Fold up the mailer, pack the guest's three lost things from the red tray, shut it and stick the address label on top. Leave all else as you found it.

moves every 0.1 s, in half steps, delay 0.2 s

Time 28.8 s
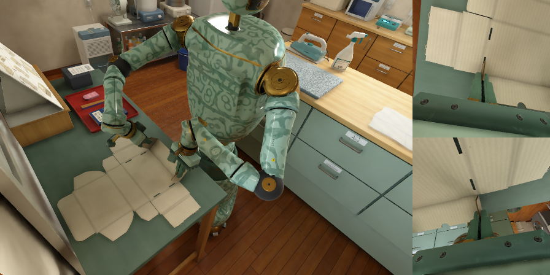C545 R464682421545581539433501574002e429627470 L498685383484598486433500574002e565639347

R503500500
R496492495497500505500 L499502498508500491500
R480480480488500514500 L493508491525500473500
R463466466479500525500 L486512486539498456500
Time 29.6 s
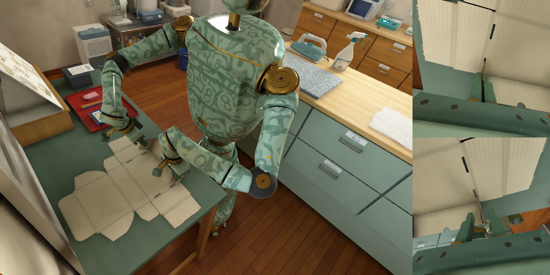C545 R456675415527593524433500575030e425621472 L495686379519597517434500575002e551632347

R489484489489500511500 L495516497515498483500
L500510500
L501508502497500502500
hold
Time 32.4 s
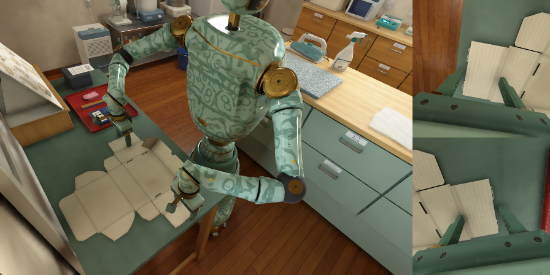C545 R433694431503600497433505574076e425632503 L506695353497600503433496574075e580635344

hold
R503508500
hold
hold
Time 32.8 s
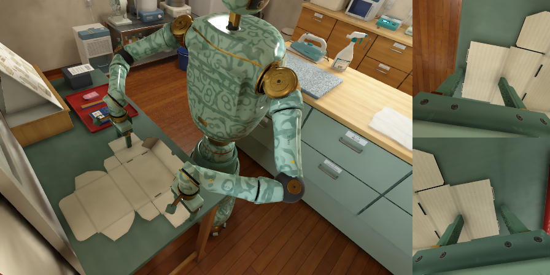C545 R433694431502600497433504574077e425632503 L506696353497600503433496574075e579636345

R507504492 L496500501
R512502483 L491500502
R511502481 L491500505
R507500487 L494498505
R503498495502500503500 L495496504496500498500
R503494498506500508500 L495492504492500493500
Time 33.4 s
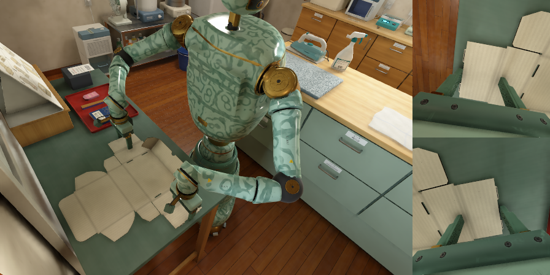C545 R435694428503600497433504574077e425632501 L505696354497600503433496574076e578637345

R505492496510498510500 L497490505490500490500
R505490496514498512497 L497490505487500487500
R506488495518500516500 L495488509485500484500
R509486493519500518500 L493486511481500482500
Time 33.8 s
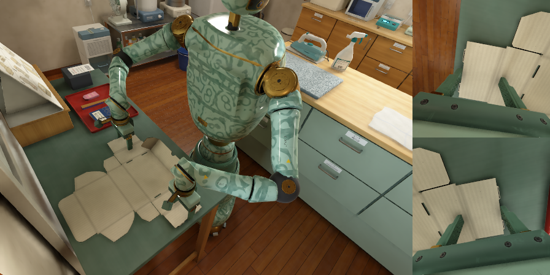C545 R435693428497600503433495574077e425631495 L504695353503600496433505574076e573636344

R511482489520500520500 L490484513480500480500
R513482487522498521500 L487482516480500480500
R515482483520498520500 L484482518480500480500
R516482482518498516500 L482486519482502484500
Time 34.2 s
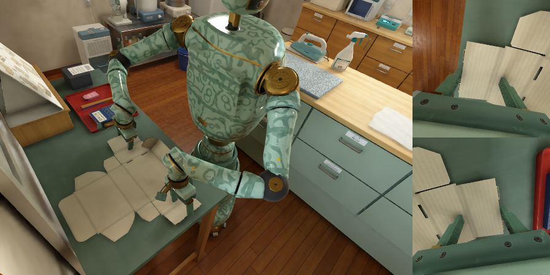C545 R436691427484597518435476573076e425628486 L504692354516597482434524572077e565634344

R520484480513500513500 L482488522487502487500
R518488481509500508500e514490453 L483490521491500492500
R512494486504498505500e510500474 L487494516
R507500492
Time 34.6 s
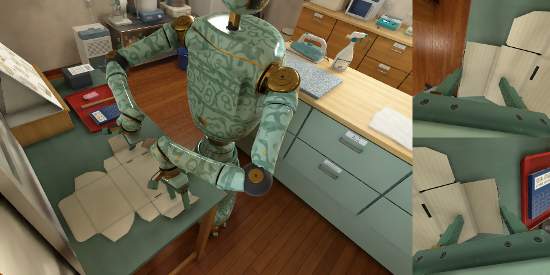C545 R438687425471590532440457567077e426623472 L502688357529590468439544567078e551629345

hold
R503502495
hold
hold
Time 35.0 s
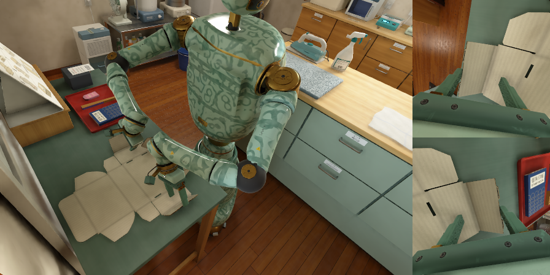C545 R439686424469588535441453566076e427622468 L500687358531588465440547565077e547627345

R495504507489500489500 L506506495512502509500
R485504517481500479500 L516506485521502517500
R482498522475500474500 L521498478527500525500e594528490
R478488520472500474500 L520486477527500527500e592520491
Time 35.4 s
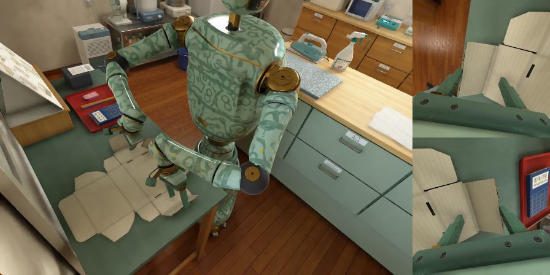C545 R438686425473591531439459568075e427623471 L501688357528591470439541568076e550628344

R472486499477500480500 L501484472519500521500
R465490474486500488500 L471490467513500513500
R456492448490500490500 L445492459510500510500
R455494433490500490500 L432492459510500510500
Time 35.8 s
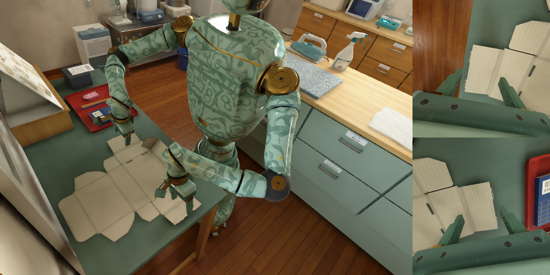C545 R432684425488598513434483573074e423626488 L501685351512598487434518573075e565632342

R473498424489500489500 L423498479511500511500
R497506418487500490500 L417506502511500511500
R514520420487500490500 L421518519511502511500
R523530429487500490500 L431528526510502513500
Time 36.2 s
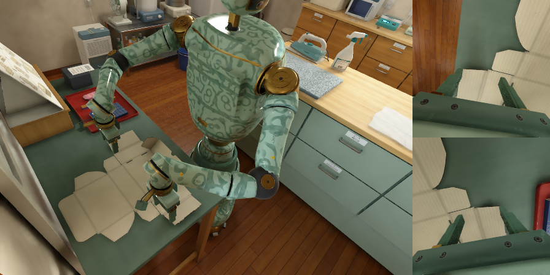C545 R425683411496600506433493574074e425627482 L487685346505600495433508574075e558632344

R519536457489500493500 L458536521509500511500
R510534484492500496500 L485536510506500508500
R504528499 L498528504e504522515
R503520500497500500500 L500520503
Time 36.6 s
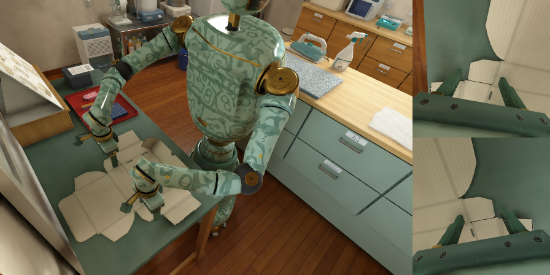C545 R428690399502600498433503574074e430631472 L475691350498600503433497574075e549636350

R502516499 L498516501
R502512499 L498512501
hold
L501502502
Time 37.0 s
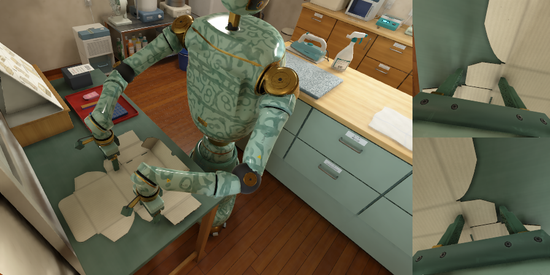C545 R428694399503600497433504574074e432634473 L475696350497600503433496574075e549639352

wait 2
R505504493 L495500504
R509502485 L491500507500498500500
R509500485 L491500507
R505500491 L494498505
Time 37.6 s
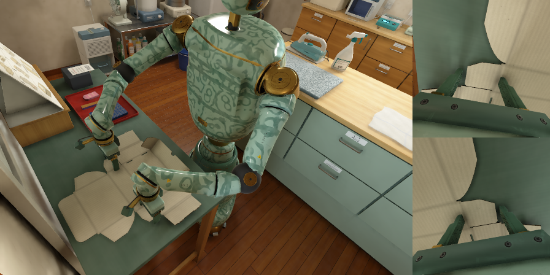C545 R429694398503600497433504574074e432634471 L474696350497600503433496574075e548640353

R503498495502498503500 L497496505496500495500
R505494496508498507500 L497492505492500493500
R505492496511500511500 L497490505490500490500
R505490496513500513500 L497490505487500487500
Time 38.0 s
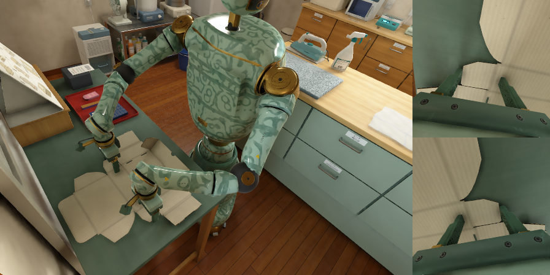C545 R429694397502600498433503574075e433633470 L474696351498600502432498574076e547639353

R506488495517500515500 L495490507483500485500
R508486494519500518500 L493488511481500482500
R513482490515500516500 L490482513485500484500
R513478487511498511500 L488478514490500490500
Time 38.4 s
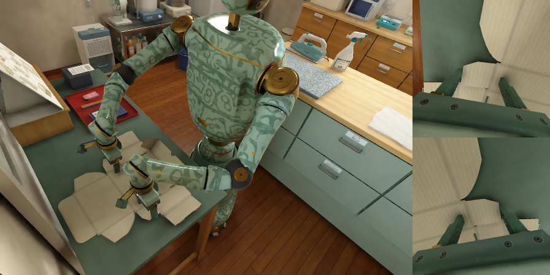C545 R429692397491599511434486573075e435630461 L473694351510599489433515573076e539636355

R513484490 L490484513495502497500
R508494494500500500500
hold
hold
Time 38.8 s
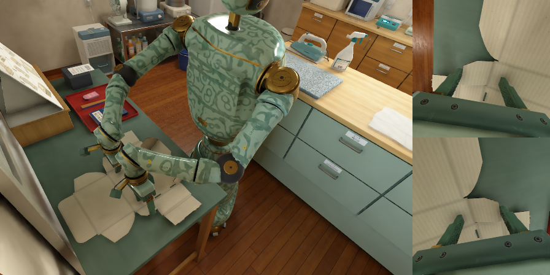C545 R431689395483597519435475571075e437627456 L472690352517597481435526571076e535634356

R495502507490498490500 L509502493510500510500
R486506514482498481500 L518506481520500520500
R487520513476500476500 L518520481526500523500
R495530507476500476500 L510528490526500523500
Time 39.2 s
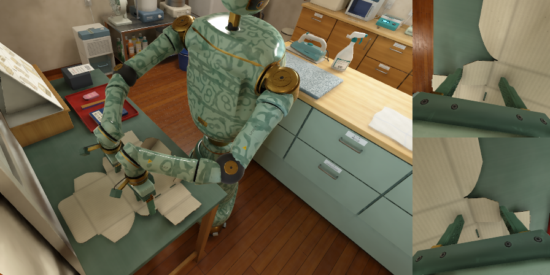C545 R430689396485598516434478572074e436628458 L473691352515597483434522572075e537634355

R502518499483500485500 L500516503515500516500
R507496492 L492496509
R511478489 L489480511
R511470489500500500496 L490472513500500500495
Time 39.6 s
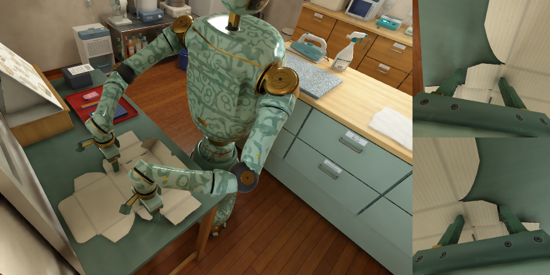C545 R429693397500600500432500573074e433632468 L474694350500600500432500574075e547638352

R516466485 L486466518
R524466479499500498488 L480466526503500500488
R529470472 L474470531
R532478467498500497488e515498473 L469478535504502502487
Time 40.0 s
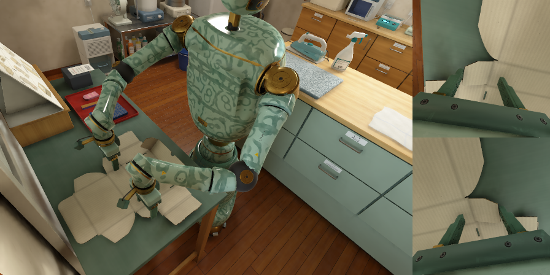C545 R430686395499600501432498574063e432629465 L473688351501600498432502573063e544635352

R531482468493500495500 L469482532505500506500
R532490470489500489488 L469490535511500511489
R529500472483500485500 L474502531517500515500
R524512476481500482491 L477512526519500518491
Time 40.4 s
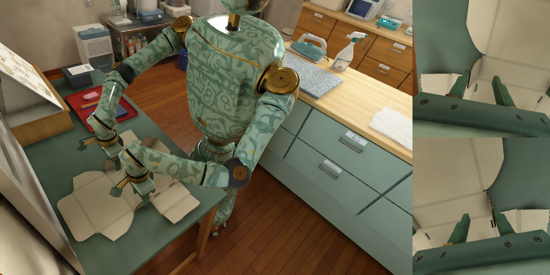C545 R436682388501600498432502574049e434629461 L467684358499600501432498573048e540634353

R521522481478500479500 L482522519522500521500
R517528486477500477496 L487528516523502523496
R511530491480500480500 L491530512519502521500
R508526494483500485500 L495526507514500514500
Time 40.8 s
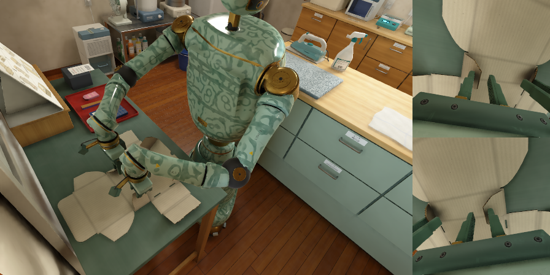C545 R441684383514598485434520572028e436633463 L462686364486598515433480572028e541638355

R505520496490500490500 L498520504510500510500
R502514499 L498514501505500506500
R500508500499500498500
R501502502500500500503 L500500500499500498503
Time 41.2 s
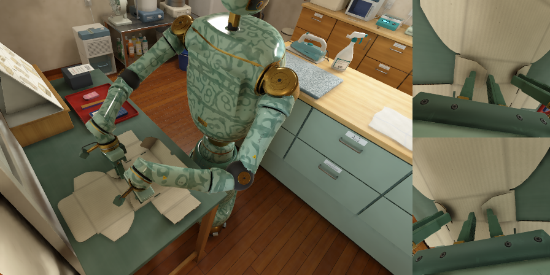C545 R443690381525593473437537568024e438639467 L460692365475593527437463569024e546644357

R497488505506500508500 L505486496491500492503
R489474511516500518500 L508472491483498485500
R480466520523500523500 L519466482478498479500
R472472529529500521500 L529470472478500472500
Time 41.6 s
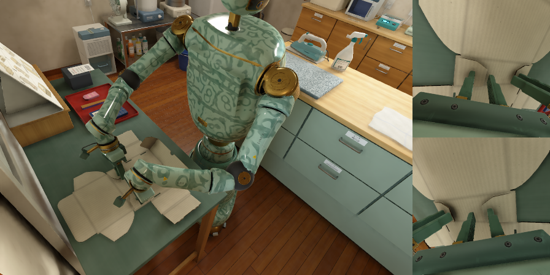C545 R443690381523594475436535569027e437638467 L461691365477594525436466569027e545643357

R458490541545498508500 L539488456493504455500
R449504545558496493493 L542504449509504440495
R462506532550496483500 L530508464519504447500
R487500516532498480497 L513504487523502464497
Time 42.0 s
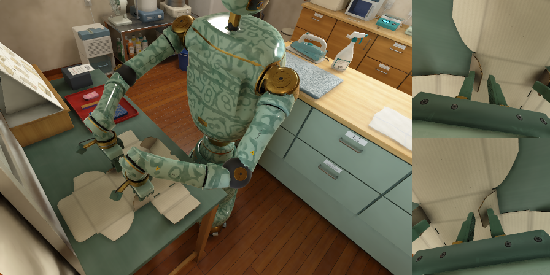C545 R436685389513599503433507574027e437627457 L467687357505599514432493573027e535632355

R502498506517500486500 L507500502515500480500
R504498502506500495484
hold
R500498500500500503500 L500498500500500500495
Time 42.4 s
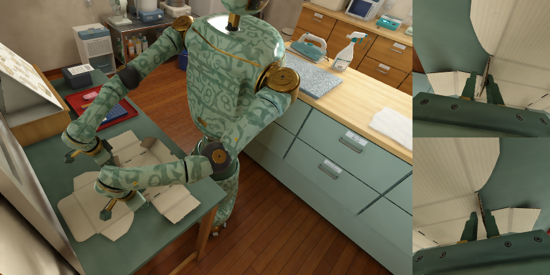C545 R433686392525594523432500574004e444622446 L470688354528593525432500573020e524626361

R502496503490500510500 L504496505
R505494506480500520500 L507492509
R509492511474500525500 L511490511
R513494513468500533500 L515488516
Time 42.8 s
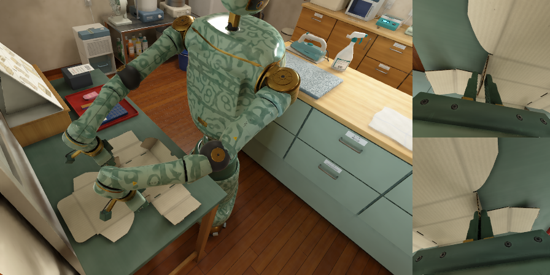C545 R433685392520596519432500574002e439625453 L471687355528593525432500573015e525627360

R517494515459500542500 L520490520
R520494520455498546500 L525492521
R522498521452498548500 L526494523
R521500517458498543500 L522498521e528514491
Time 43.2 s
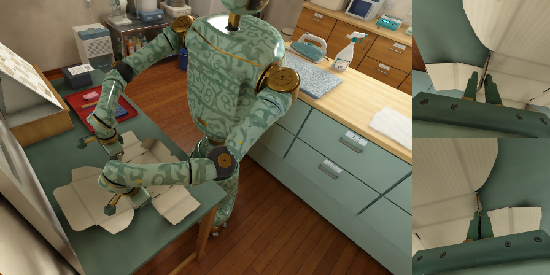C545 R435684394497600498433499574002e432629467 L474685357528593525432500573015e530628357

R516502510471498528500 L514500514
R509502505484500515500 L508500507
hold
L501500502500500500485
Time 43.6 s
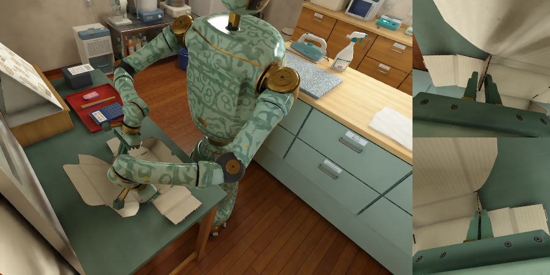C545 R439683398468590470432500573002e430636481 L478685362528593525432500573015e535630354

R500502500
hold
hold
R497502502501500502528
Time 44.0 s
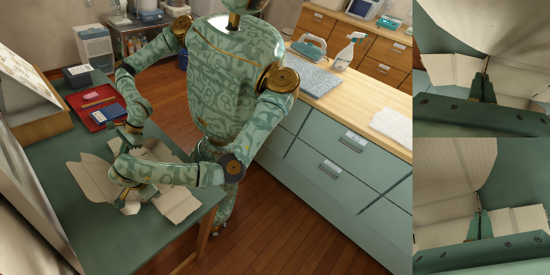C545 R440683398466588468432501573002e430637482 L478685362527593525432500574002e535631354

hold
hold
hold
R507494505503502498500 L503502500491502507500
